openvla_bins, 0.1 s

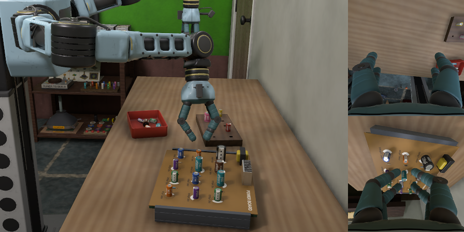R 63 48 951, 4 100 -1, 100 -4 2, 20, tips 18 -18 131, 19 18 131, -19 18 131, -19 -18 131. L 60 -277 1470, -2 94 35, 8 35 -93, 112, tips 19 66 131, 19 -66 131, -19 -66 131, -19 66 131. Base. Camera 480, 2 -94 -35

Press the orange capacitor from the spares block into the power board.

128 118 125 128 128 128 45 128 128 128 128 128 128 128 128 128 128 128 128 128 128 128 128 128 128 255 128 128 128 128 128 128 128 128 128 128 128 128 128 128 128
